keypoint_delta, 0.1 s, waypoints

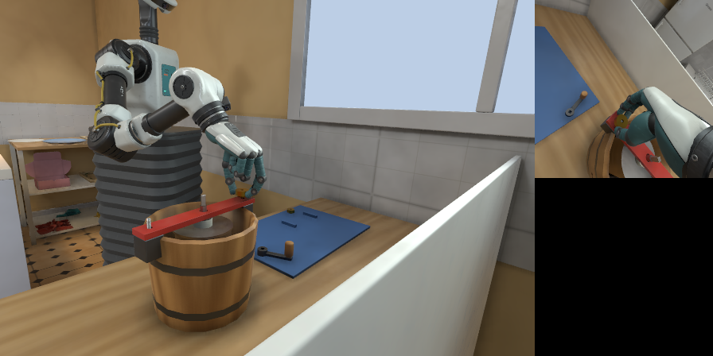R -44 165 584, -1 100 1, 95 1 -32, 21, tips 14 28 125, 24 63 125, 6 64 125, -10 43 56, -22 42 51. Base. Camera 366, 1 23 97, 100 -4 0

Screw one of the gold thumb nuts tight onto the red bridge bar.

R500499501525501509477500490t503515496i499493498m500493497r501499501l500500500 B500500500
